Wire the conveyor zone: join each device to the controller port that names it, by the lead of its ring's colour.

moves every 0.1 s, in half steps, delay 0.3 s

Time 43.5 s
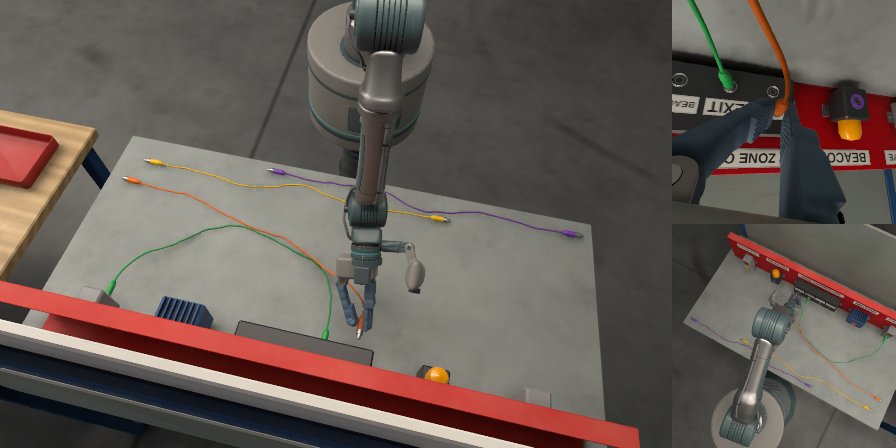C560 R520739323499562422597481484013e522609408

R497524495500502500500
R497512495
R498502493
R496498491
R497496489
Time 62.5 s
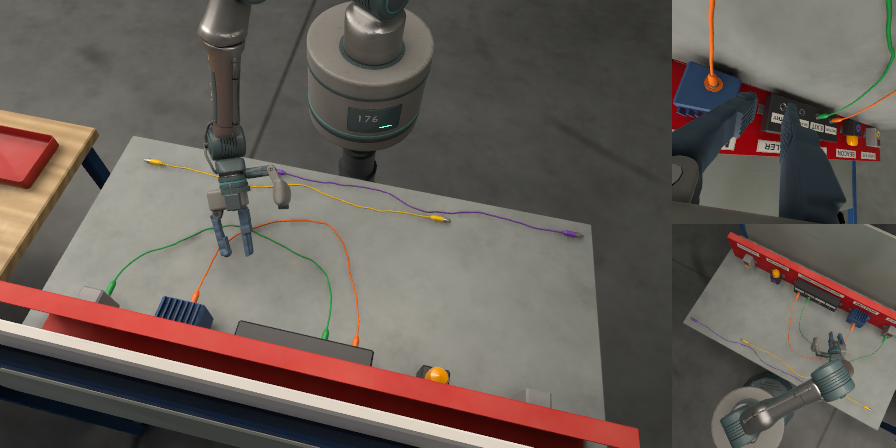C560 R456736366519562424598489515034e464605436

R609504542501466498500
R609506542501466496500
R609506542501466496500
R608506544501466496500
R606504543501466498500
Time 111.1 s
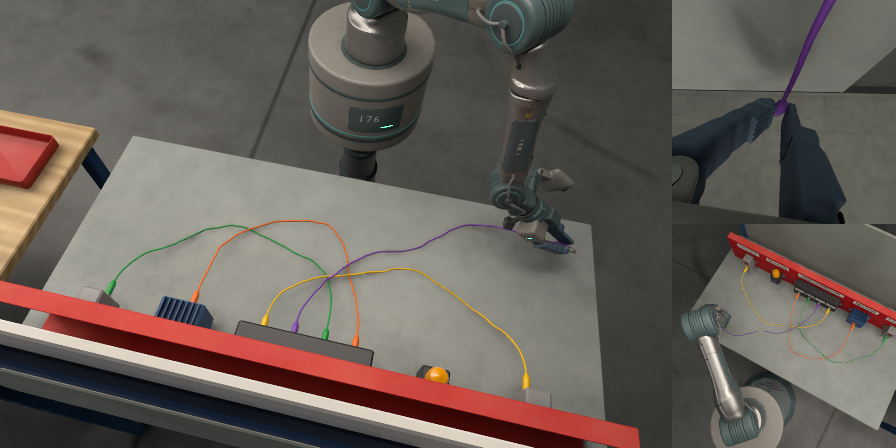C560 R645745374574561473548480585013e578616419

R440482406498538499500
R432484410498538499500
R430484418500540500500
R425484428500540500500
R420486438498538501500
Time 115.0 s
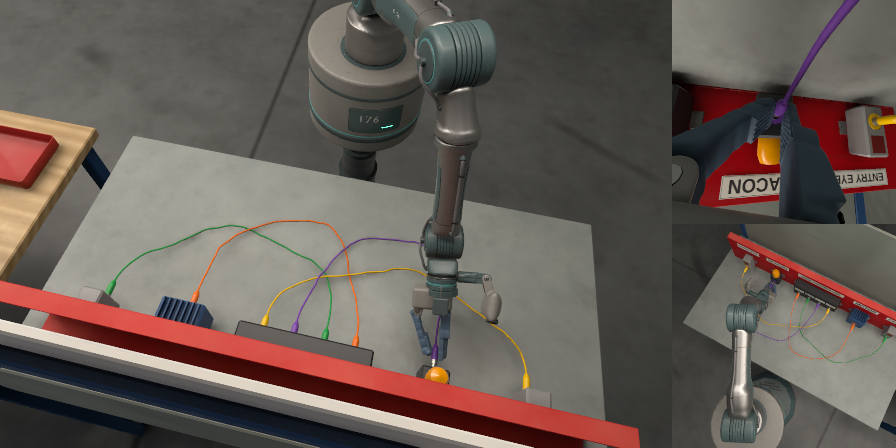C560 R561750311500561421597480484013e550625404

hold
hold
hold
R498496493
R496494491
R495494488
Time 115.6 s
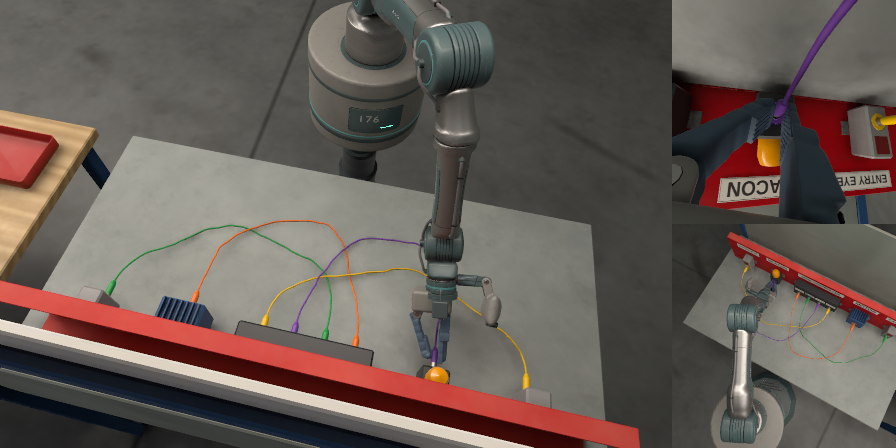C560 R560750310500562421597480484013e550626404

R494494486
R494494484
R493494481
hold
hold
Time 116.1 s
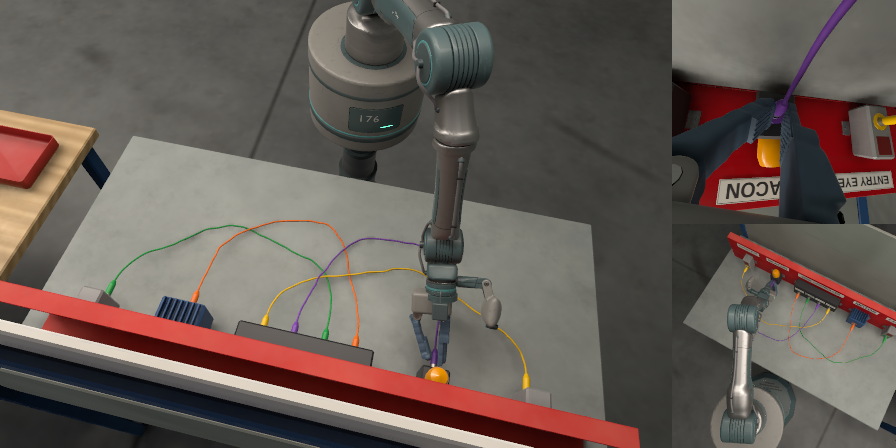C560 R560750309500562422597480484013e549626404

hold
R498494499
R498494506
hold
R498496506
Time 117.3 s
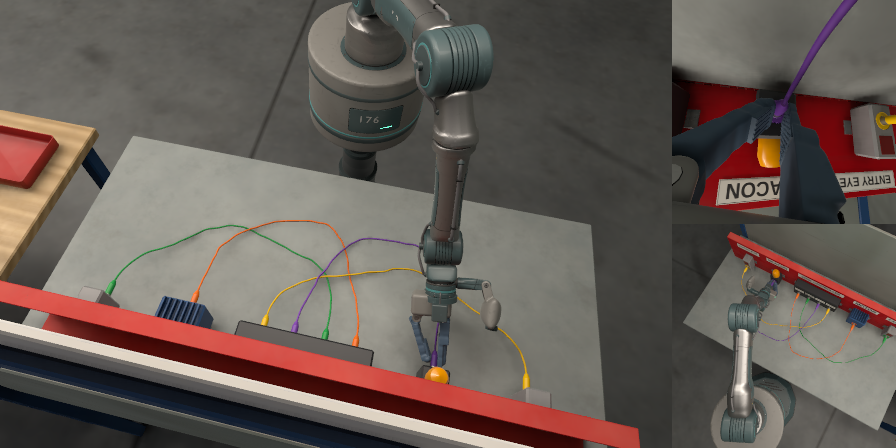C560 R560750308500561421597480484016e549626404

hold
hold
R499496502
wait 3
R502476509
R505454518
R510436536
R513432558
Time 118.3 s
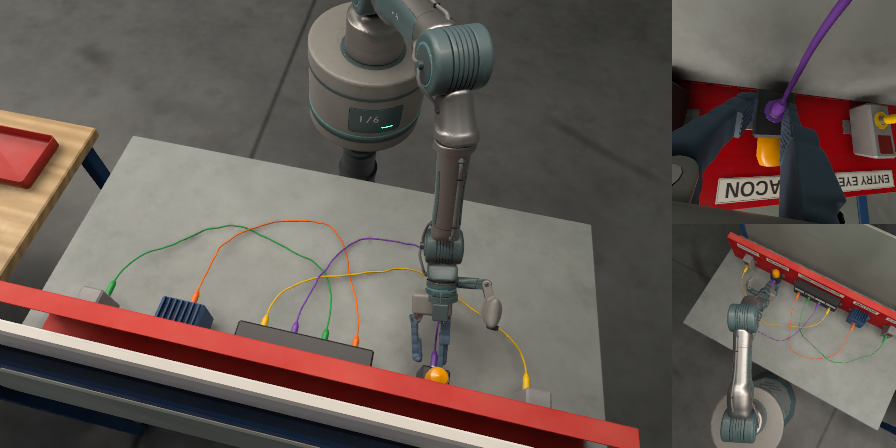C560 R560750308500561421597480484034e550626404

R514432573
R516436584
R516438588
R517440586
R513446577
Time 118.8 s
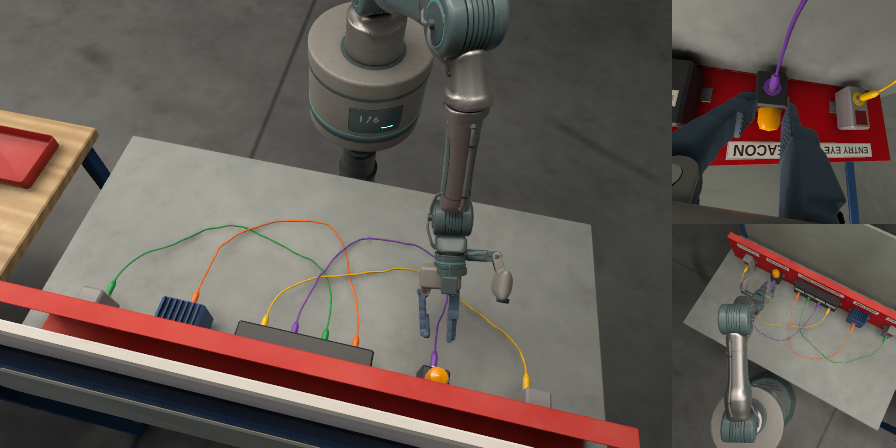C560 R563735320500561421597480485034e552609411

R510456565
R507468548
R504478530
R502488515
R500494506
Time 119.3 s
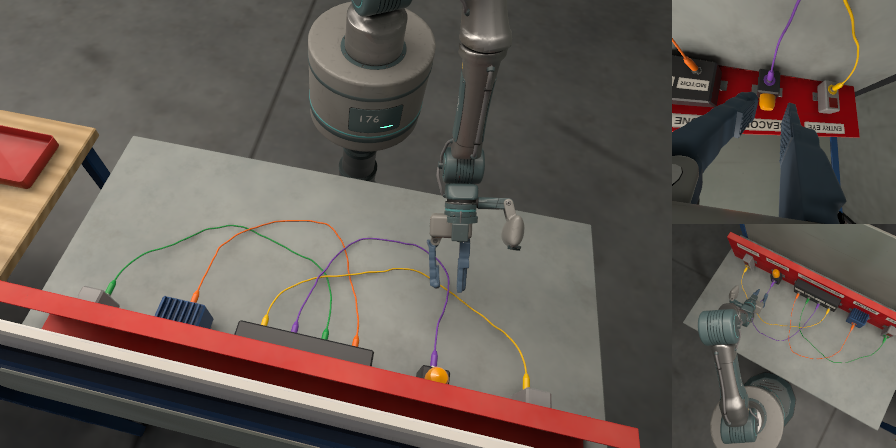C560 R567720341500561421597480485034e555591424

hold
hold
hold
hold
hold
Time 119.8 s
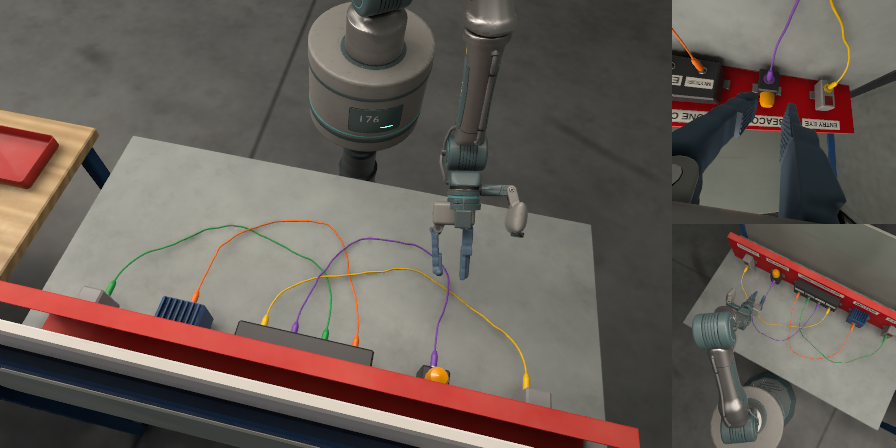C560 R568717344500561421597480484034e556588427

hold
hold
hold
hold
hold
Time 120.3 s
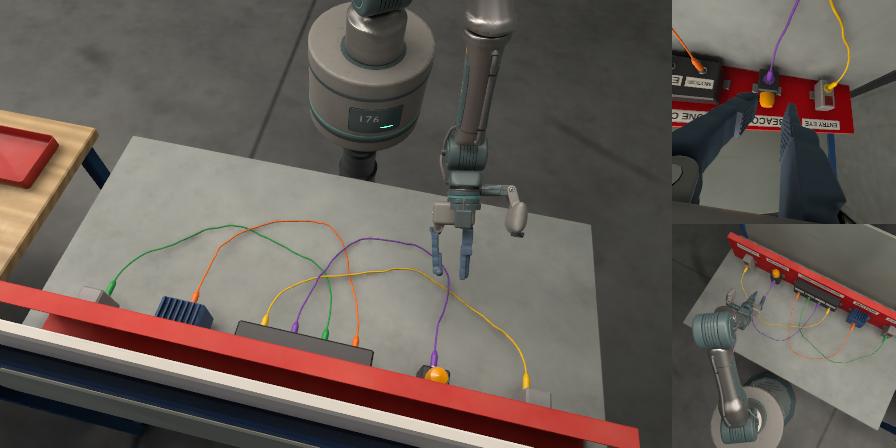C560 R568717345500561421597480484034e556588427

done
